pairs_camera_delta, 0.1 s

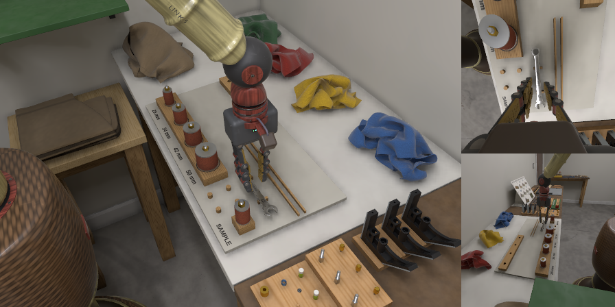R 49 47 870, 8 71 70, 92 -32 23, 27. Base. Camera 705, -7 -72 -69

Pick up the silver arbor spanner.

position x=+3 y=+4 z=-1 rotation rx=-0.6 ry=-1.4 rz=-1.8 | base forward=+0 left=+0 turn_left=+0.0
